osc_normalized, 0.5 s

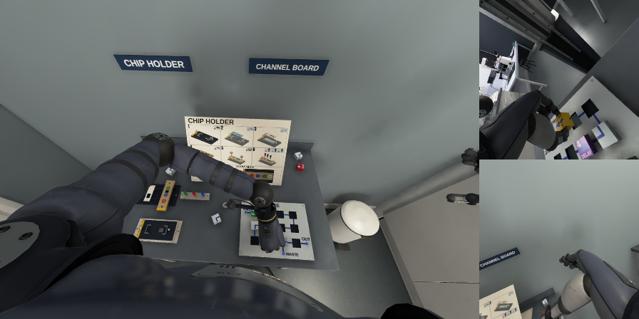R 377 -392 411, 51 72 -47, 86 -47 22, 96, tips 15 -12 123, 21 106 124, 4 106 125, -13 107 122, -28 104 102. L 251 -69 62, 18 -30 -94, 97 19 12, 13, tips 15 -28 124, 15 -67 125, 6 -45 63, -10 -42 56, -22 -42 51. Base. Head 12 54. Camera 121 15 698, 57 12 -81, 21 -98 0

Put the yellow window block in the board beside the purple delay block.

[0.000, 0.000, 0.000, 0.000, 0.000, 0.000, -1.00, 0.000, 0.000, 0.000, 0.000, 0.000, 0.000, 0.000, 0.000, 0.000, 0.000, 0.000, 0.000, 0.000, 0.000, 0.000, -0.013, 0.005, -0.085, 0.006, -0.003, -0.025, 1.00, 0.000, 0.000, 0.000, 0.000, 0.000, 0.000, 0.000, 0.000, 0.000, 0.000, 0.000, 0.000, 0.000, 0.000, 0.000, 0.000, 0.000, 0.000, 0.000, 0.000]
